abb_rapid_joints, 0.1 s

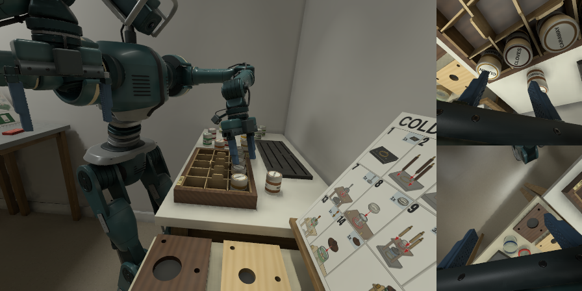R joints 110 93 -79 133 -68 113 -120, 258 -361 263, -1 0 -100, 26 97 0, 110. L joints 94 18 -100 99 77 -71 61, 481 -12 117, 29 -13 -95, 40 92 0, 66. Torso joints 426. Base. Camera 649 -575 347, -39 86 -32, 90 43 5
T_ROB_R: MoveAbsJ [110.1,92.9,-78.7,133.1,-67.8,113.3,-120.2], vmax, fine, tool0;
T_ROB_R: g_MoveTo 110.0;
T_ROB_L: MoveAbsJ [94.3,17.7,-99.9,98.5,76.5,-71.0,60.6], vmax, fine, tool0;
T_ROB_L: g_MoveTo 65.7;
Set_torso [426.4];
Set_base [0.0,0.0,0.0];

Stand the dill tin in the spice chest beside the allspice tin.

T_ROB_R: MoveAbsJ [110.4,92.6,-78.4,132.8,-67.4,113.8,-120.1], vmax, fine, tool0;
T_ROB_L: MoveAbsJ [96.3,26.8,-101.1,105.1,79.0,-70.6,56.8], vmax, fine, tool0;
T_ROB_L: g_MoveTo 66.3;
Set_torso [423.4];
